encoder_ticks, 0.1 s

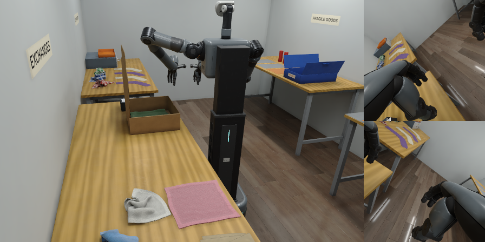R joints 35 12 -72 116 -1 -106 82, 403 104 226, 0 1 -100, 100 0 0, 59, tips 17 9 124, 27 84 125, 6 84 124, -16 85 121. L joints -7 113 -37 144 12 -37 98, 405 296 223, -1 1 -100, -100 -1 1, 60, tips 16 -8 123, 27 -85 125, 6 -85 125, -16 -85 121. Torso joints 791. Base. Camera -1751 584 860, 90 -15 -41, -16 -99 1
2443,2186,1225,3363,2040,844,2985,59,17,9,124,27,84,125,6,84,124,-16,85,121,1973,3332,1623,3686,2181,1622,3160,60,16,-8,123,27,-85,125,6,-85,125,-16,-85,121,791,0,0,2048

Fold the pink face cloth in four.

2442,2186,1221,3369,2035,838,2988,59,17,9,124,27,85,125,6,85,124,-16,85,121,1972,3351,1617,3691,2159,1631,3189,60,16,-8,123,27,-85,125,6,-85,125,-16,-85,121,791,-13,0,2049
